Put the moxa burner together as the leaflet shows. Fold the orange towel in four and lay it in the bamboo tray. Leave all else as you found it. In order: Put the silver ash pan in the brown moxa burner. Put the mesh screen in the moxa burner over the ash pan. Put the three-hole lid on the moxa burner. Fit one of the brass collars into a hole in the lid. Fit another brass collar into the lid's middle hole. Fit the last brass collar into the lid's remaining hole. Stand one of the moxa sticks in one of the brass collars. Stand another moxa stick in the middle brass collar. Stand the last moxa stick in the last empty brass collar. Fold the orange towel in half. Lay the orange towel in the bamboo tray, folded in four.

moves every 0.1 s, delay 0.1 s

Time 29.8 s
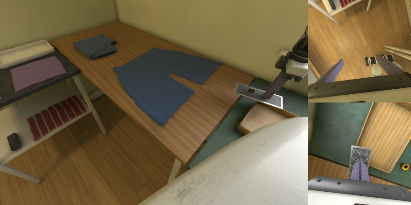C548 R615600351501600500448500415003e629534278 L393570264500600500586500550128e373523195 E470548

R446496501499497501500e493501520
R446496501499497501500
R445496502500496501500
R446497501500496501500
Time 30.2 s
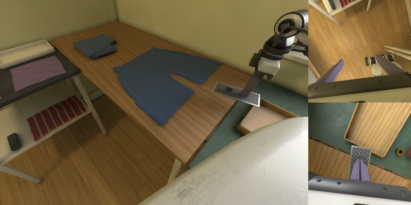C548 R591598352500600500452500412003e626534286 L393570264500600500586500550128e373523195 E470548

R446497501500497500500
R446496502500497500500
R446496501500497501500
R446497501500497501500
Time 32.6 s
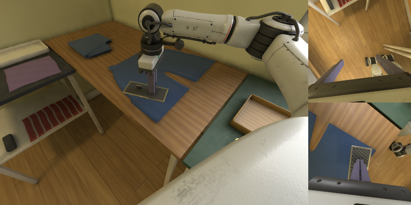C548 R498596354500600500470500405003e569533333 L393571264500600500586500550128e374523194 E470548

B447502461
L501499500 B442502457
R501499500 B438502454
B435503451
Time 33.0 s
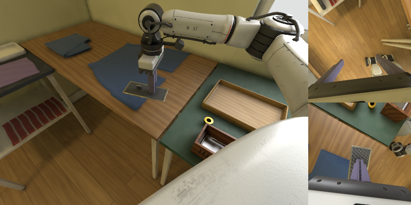C548 R497596354500600500470500405003e569533333 L393570264500600500586500550128e373523195 E470548

B434503451
B435503452
R500500500 B438503454
B443503457
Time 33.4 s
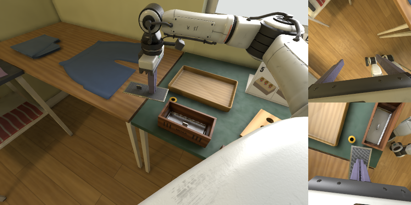C548 R497596354500600500470500405003e569534333 L393570264500600500586500550128e373522195 E470548

B449502462
B457501468
B466501474
L499501500 B475501481
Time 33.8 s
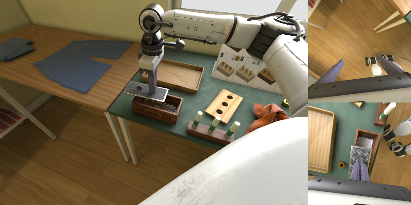C547 R498596354499600500470500405003e570534333 L393570264500600500586500550128e373523195 E470548

B485500489
R498500500 L499501500
hold
hold
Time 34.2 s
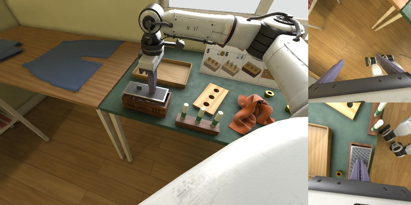C547 R497596354500600500470500405003e569534333 L393570264500600500586500550128e373523195 E470548

R500500500
hold
hold
hold
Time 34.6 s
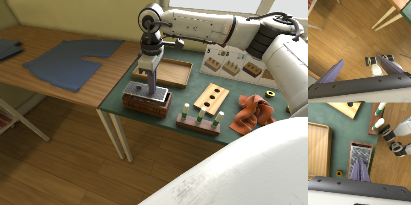C548 R497596354500600500470500405003e569533333 L393570264500600500586500550128e373523195 E470548

hold
R503507499
R506514499500501500500
R505511499
hold
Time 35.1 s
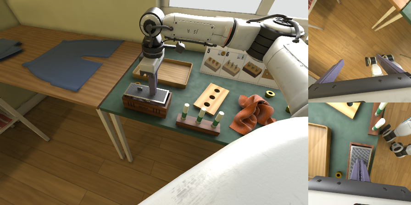C548 R499599354500600500469500405003e571535333 L393570264500600500586500550128e373523195 E470548

hold
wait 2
R499501500
R499503500
R500506500
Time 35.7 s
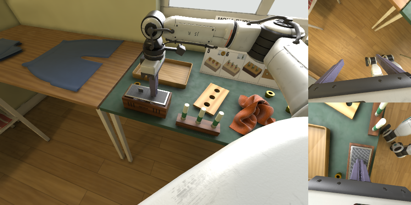C548 R499600354500600500469500405003e571535333 L393570264500600500586500550128e373523195 E470548

R500510500
R500516500
R500520500
R500517500
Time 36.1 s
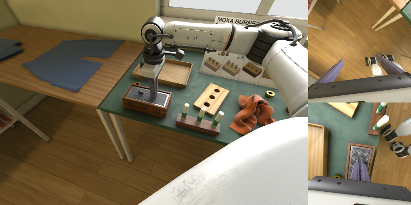C548 R499603354500600500469500405003e571537333 L393570264500600500586500550128e373523195 E470548

R500511500
R500505500
hold
hold
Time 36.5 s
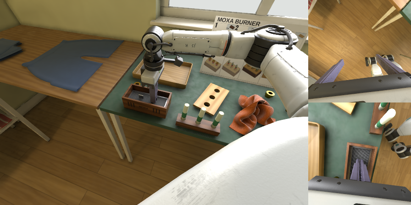C548 R499610354500600500469500405003e571539333 L393570264500600500586500550128e373523195 E470548

R500500500500501500515
R500499500
hold
hold
hold
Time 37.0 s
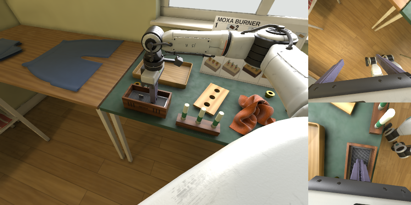C548 R499610354500600500468500405003e571539333 L393570264500600500586500550128e373523195 E470548

hold
hold
hold
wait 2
R500482500500500500540
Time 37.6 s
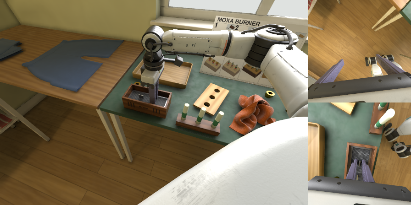C548 R499609354500600500468500405018e571539333 L393570264500600500586500550128e373523195 E470548

R503466500500498500540
R515470502500492500540
R529483505499486500540
R538491507499483500538
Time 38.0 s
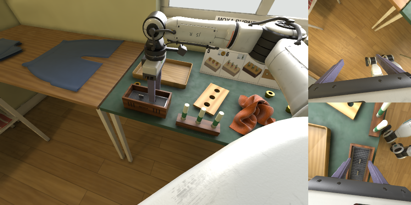C547 R502599354500600500473500404078e574535332 L393570264500600500586500550128e373523195 E470548

R541494507500482500500
R538498506500482499500
R534503506500482499500
R534507506500482500500
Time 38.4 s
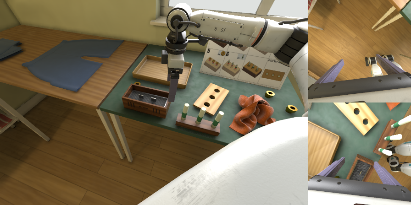C548 R518596357500600500500500400116e587535327 L393570264500600500586500550128e373523195 E470548

R536509506500483500500
R538510506500483500500
R537510506500482500500
R537510506500482499500
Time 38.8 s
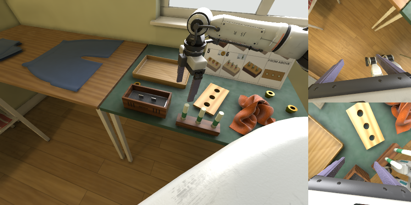C548 R534600360500600500527500404116e598536321 L393570264500600500586500550128e373523195 E470548

R537510506500482499500
R536511507500482500500
R536512507500482500500
R536513506500482500500
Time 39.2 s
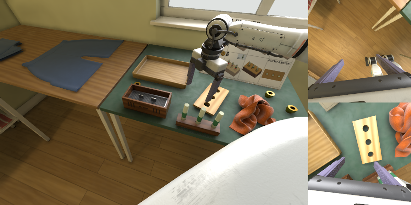C548 R550605363500600500552500415116e607536314 L393570264500600500586500550128e373523195 E470548

R534514505500482500500
R532515505500484500500
R528515505500486499500
R516509503500491499500
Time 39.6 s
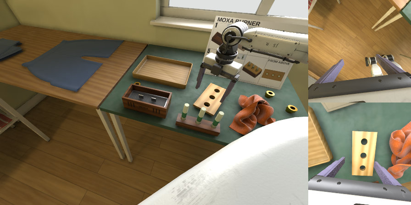C548 R564610365499600500571500429116e613536307 L393570264500600500586500550128e373523195 E470548

R505503501
hold
hold
hold
hold
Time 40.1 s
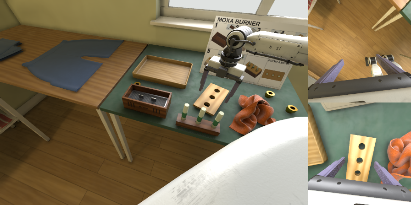C548 R570613366500600500578500437116e614536306 L393570264500600500586500550128e373523195 E470548

hold
R499499500
hold
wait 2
R501511501
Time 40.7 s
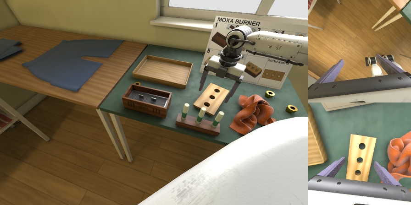C548 R570613366500600500578500437116e614536307 L393570264500600500586500550128e373523195 E470548

R502521501
R502516500
hold
hold
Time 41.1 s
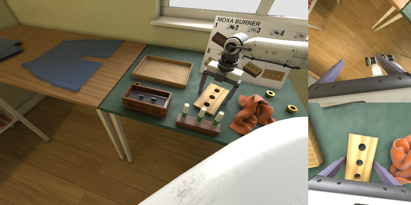C548 R570619366500600500578499437116e613537307 L393570264500600500586500550128e373523194 E470548

hold
hold
R500500500500500500476
hold
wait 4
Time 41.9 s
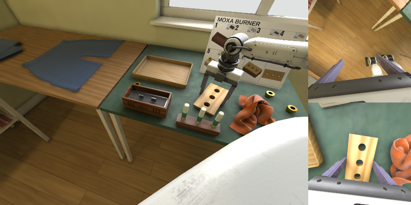C548 R570619366500600500578500437100e613537307 L393570264500600500586500550128e373523195 E470548

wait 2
R500500500500500500490
hold
R500499500
R500497500
R500487500
R499472500
R499462500
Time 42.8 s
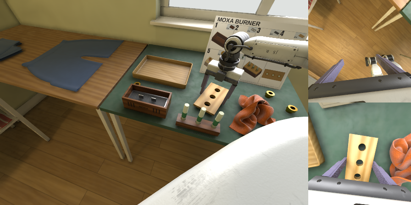C548 R570617366500600500578500437100e614537307 L393570264500600500586500550128e373523194 E470548

R500460500
R500460500
R500460500
R492468499500504500500
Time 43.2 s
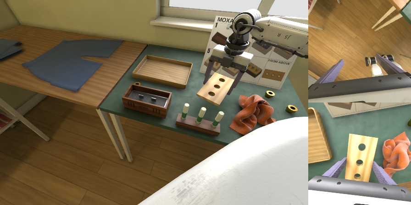C548 R570600366500600500578500437100e614535306 L393570264500600500586500550128e373523195 E470548

R478481497500511500500e492495509 Le500501500
R466491495500516500500
R461496494500518500500
R460499493500518500500
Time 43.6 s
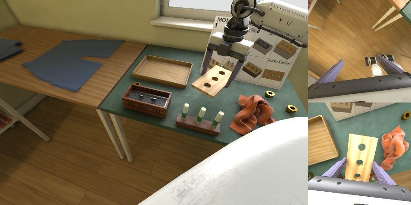C548 R562590365500600500568500427100e611533310 L393571264500600500586500550128e373523195 E470548

R461500493500517501500
R462501493500517501500
R463502493500518500500
R463503494500518500500
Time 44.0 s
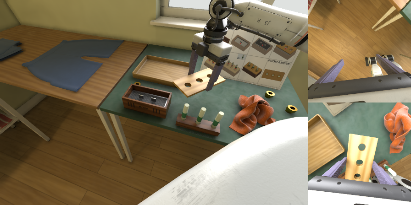C548 R544590362500600500546500411100e603534317 L393571264500600500586500550128e373523195 E470548

R462503494500518501500e477498515
R462503494500518501500e476496514
R462503494500518500500
R463504494500517500500
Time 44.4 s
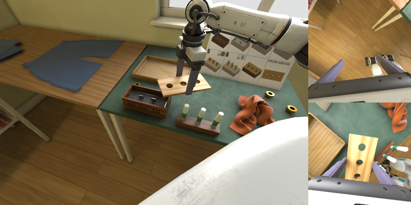C548 R528592359500600500519500402100e593533324 L393571264500600500586500550128e373523195 E470548

R463504494500517501500
R464507494500518501500
R464509494500518500500
R466512494500517500500
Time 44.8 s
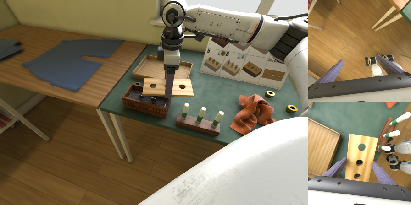C548 R511594357500600500492500400100e581533330 L393570264500600500586500550128e373523195 E470548

R469514495501516500500
R478511496501512500500
R490505498
R498500500500501501500
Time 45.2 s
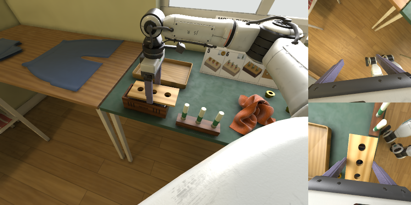C548 R498599354501600500470500405100e570536333 L393570264500600500586500550128e373523195 E470548

hold
hold
hold
R492501503
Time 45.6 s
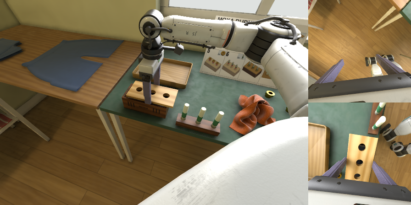C548 R498599354500600500469500405100e570536333 L393570264500600500586500550128e373523195 E470548

R485502506
R485503505
R491502503
R496501501
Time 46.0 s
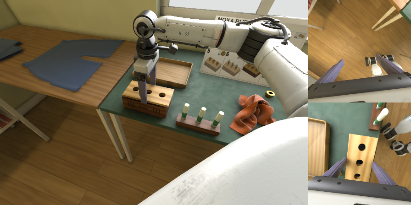C548 R493600356500600500469500405100e565536334 L393570264500600500586500550128e373523195 E470548

hold
R500502500
R500504500
R500505500
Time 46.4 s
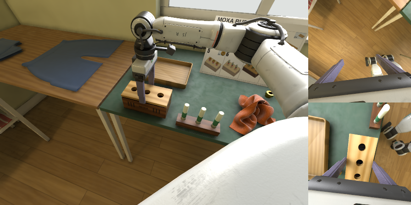C548 R492601356500600500469500405100e564537334 L393570264500600500586500550128e373523195 E470548

R500504500
R500502500
hold
R500501500
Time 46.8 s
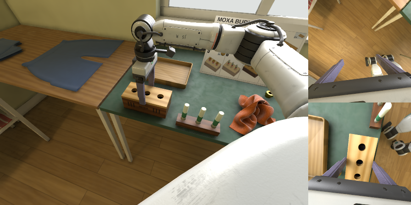C548 R492603356500600500469500405100e564537334 L393570264500600500586500550128e373523195 E470548

hold
R500501500500500499510
hold
R500500500
hold
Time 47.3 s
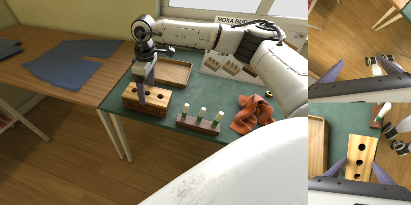C548 R492603356500600500469500405100e563537334 L393570264500600500586500550128e373523195 E470548

hold
hold
R500499500
hold
hold
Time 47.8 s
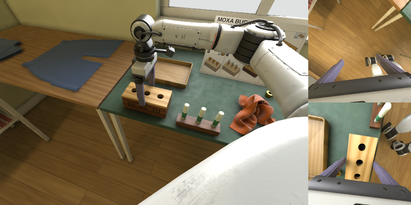C548 R492603356500600500469500405110e563537334 L393570264500600500586500550128e373523195 E470548

R500500500
hold
hold
hold
R501500500
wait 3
R500490500
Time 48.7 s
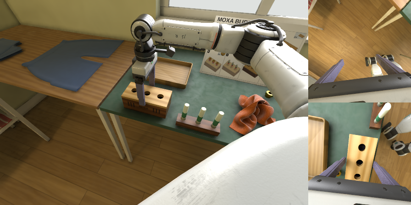C548 R492603356500600500469500405110e563537334 L393570264500600500586500550128e373523195 E470548

R499479503500501501500
R491478518501507502500
R483483535502513502500
R478491544502515503500
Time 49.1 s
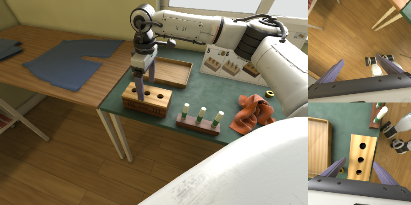C547 R490596360499600500465500406110e561535334 L393570264500600500586500550128e373523195 E470548

R477497547503515503500
R477504547503515503500
R478511544503515503500
R486525529503515503500
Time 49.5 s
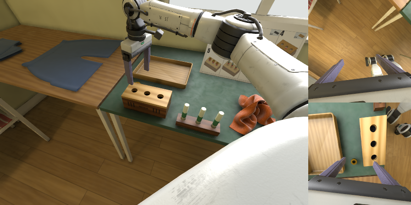C548 R481594379495600503444500417110e545533334 L393570264500600500586500550128e373523195 E470548

R494537513503514503500
R498537507503511502500
R498529504502508502500
R498517502502505501500
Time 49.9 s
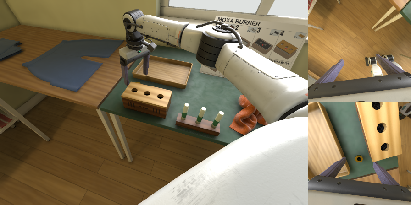C548 R477607387493599507428500430110e538539333 L393570264500600500586500550128e373523195 E470548

hold
hold
hold
R501510500500500500460
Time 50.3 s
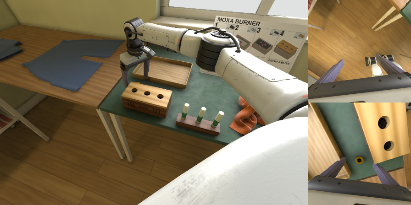C548 R476611388492599509425501433110e539541333 L393570264500600500586500550128e373523195 E470548

R502519501500500500460
R502515501500500500460
R500505500
R500500499500500500460
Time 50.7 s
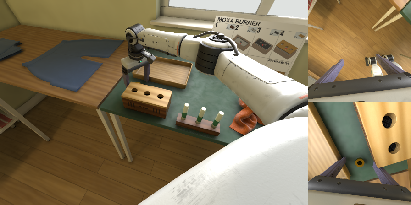C548 R477617388492599509425501433098e538544332 L393570264500600500586500550128e373523195 E470548

R500499500500500500478
hold
hold
hold
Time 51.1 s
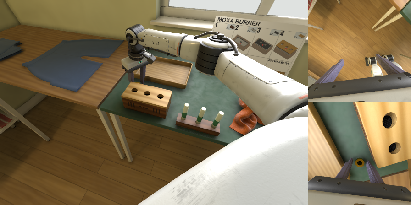C548 R477617388492599510425501434054e539544332 L393570264500600500586500550128e373523195 E470548

R500500500500500500473
hold
hold
hold
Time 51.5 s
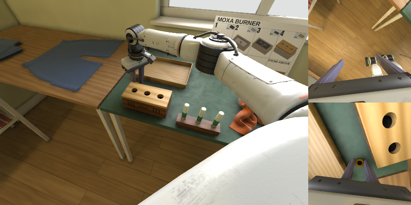C548 R477617388492599510425501434034e539544332 L393570264500600500586500550128e373523195 E470548

hold
R500500500500500500490
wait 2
R500499500
R500497500
R500494500
R500490500
R500482499499497501500
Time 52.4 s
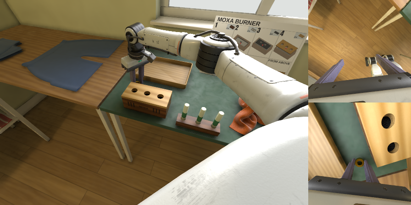C548 R477615388492599510425501434034e539543333 L393570264500600500586500550128e373523195 E470548

R499472497497492502500
R499466495496489502500
R499465492496488502500
R500466489497488502500
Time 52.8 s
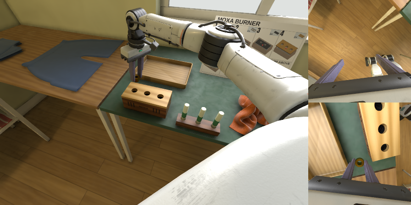C548 R477602387489599504434496425034e540538333 L393570264500600500586500550128e373523195 E470548

R500470484497487502500
R501478475496487502500
R501487463495486503500
R502498456495485503500
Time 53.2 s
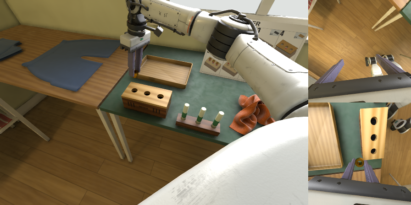C548 R477591378485599497451490414034e545533334 L393570264500600500586500550128e373523195 E470548

R502506455495484503500
R501510466495488502500e515506500
R501512484
R500510496499499500500
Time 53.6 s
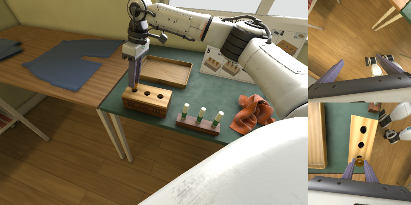C548 R478593361483598488469483406034e555536335 L393570264500600500586500550128e373523195 E470548

R499506500
hold
R500500500
hold
R500501500
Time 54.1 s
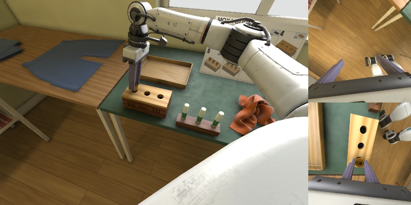C548 R477595361483598488469483406034e555537335 L393570264500600500586500550128e373523195 E470548

R500503500
R500505501
R501505502
R501504501503500499500
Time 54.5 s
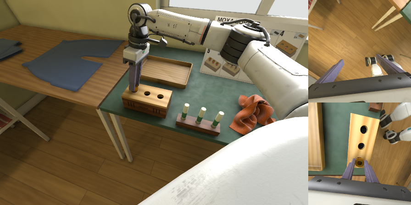C548 R477597361483598488469483407034e555538335 L393570264500600500586500550128e373523195 E470548

R500504499508500498500
R499504499511500497500
R500505499510500496500
R500504499507500497500
